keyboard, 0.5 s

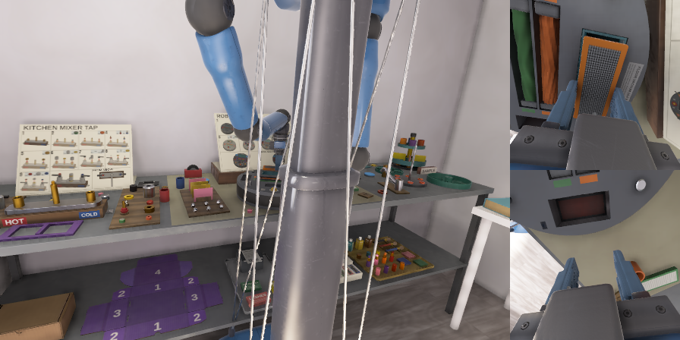R 293 292 1082, -1 100 5, 6 -5 100, 51. L 121 317 1183, 0 100 0, 10 0 99, 49. Base. Camera 422, 1 28 96, 100 -4 0

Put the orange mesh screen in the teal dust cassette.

R> d111 f1 w39 e1 l2 L> x5
